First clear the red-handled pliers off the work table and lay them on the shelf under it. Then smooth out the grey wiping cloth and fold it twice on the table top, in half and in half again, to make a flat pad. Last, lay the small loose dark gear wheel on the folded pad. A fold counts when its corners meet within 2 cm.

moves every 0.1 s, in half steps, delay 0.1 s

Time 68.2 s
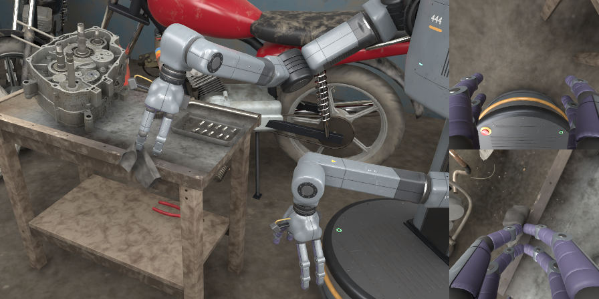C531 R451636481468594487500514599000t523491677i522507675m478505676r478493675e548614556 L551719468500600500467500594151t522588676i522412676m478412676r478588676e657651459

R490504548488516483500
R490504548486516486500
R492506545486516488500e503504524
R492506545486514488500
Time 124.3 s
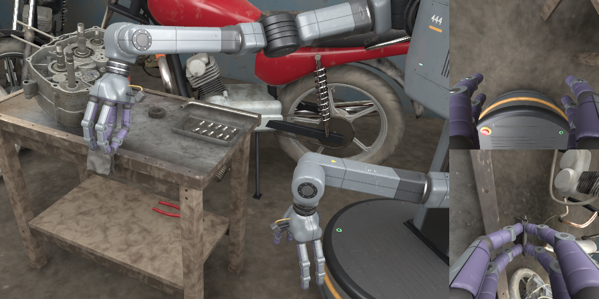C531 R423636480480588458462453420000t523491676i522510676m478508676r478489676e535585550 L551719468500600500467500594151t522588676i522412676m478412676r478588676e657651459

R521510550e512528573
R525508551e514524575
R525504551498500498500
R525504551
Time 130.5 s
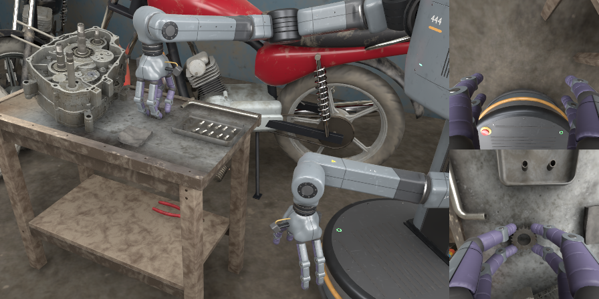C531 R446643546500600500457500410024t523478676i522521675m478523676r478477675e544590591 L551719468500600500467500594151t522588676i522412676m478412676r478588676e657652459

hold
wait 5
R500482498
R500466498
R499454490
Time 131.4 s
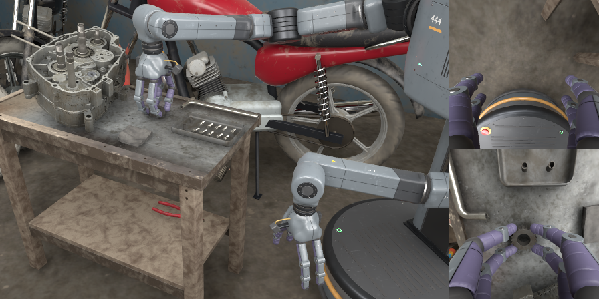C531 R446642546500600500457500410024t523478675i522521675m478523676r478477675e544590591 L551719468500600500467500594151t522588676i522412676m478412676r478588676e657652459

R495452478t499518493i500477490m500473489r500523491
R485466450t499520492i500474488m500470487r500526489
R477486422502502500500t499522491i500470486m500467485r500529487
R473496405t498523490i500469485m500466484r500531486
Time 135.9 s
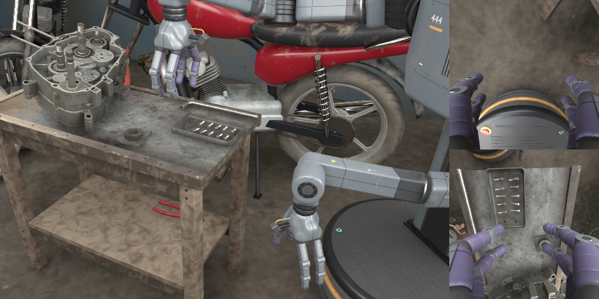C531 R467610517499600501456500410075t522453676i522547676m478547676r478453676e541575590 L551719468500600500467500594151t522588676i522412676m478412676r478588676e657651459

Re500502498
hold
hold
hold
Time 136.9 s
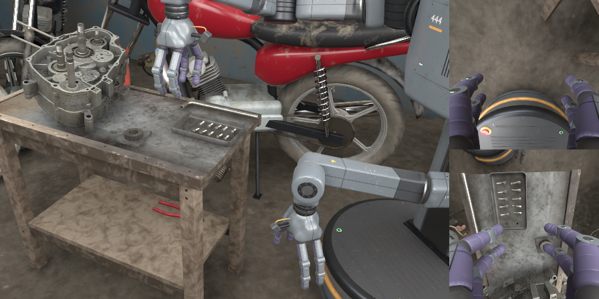C531 R468610517500600500456500410077t522452676i522548676m478548676r478452676e541574591 L551719468500600500467500594151t522588676i522412676m478412676r478588676e657651459

done
